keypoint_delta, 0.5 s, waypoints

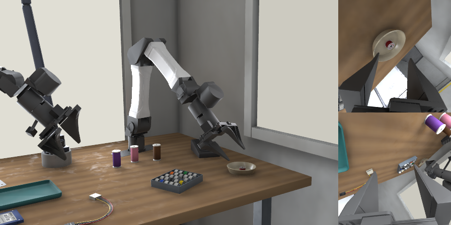R -294 270 1040, 69 72 8, 33 -42 85, 75. L 200 315 1125, 51 74 -43, 72 -64 -26, 60. Camera 376, 0 16 99, 100 2 0

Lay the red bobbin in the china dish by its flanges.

R500500500 L487452511500500500501500499
